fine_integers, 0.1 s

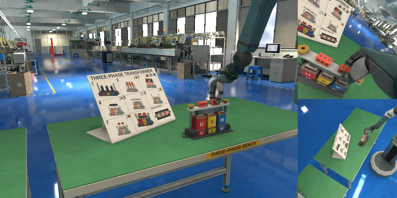R 260 -435 149, 14 2 -99, 20 -98 1, 14, tips 13 31 124, 21 59 125, 3 61 124. Base. Camera 689 616 416, -11 -97 -23, -99 11 -1
26039,-43467,14943,-31136,-3148,-2258,1412,1350,3088,12373,2075,5883,12501,263,6117,12384,0,0,0

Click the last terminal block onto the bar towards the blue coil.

25815,-43367,13791,-31020,-3077,-2198,49,2013,7099,10398,1962,3763,11608,467,4344,11525,-8,0,-2
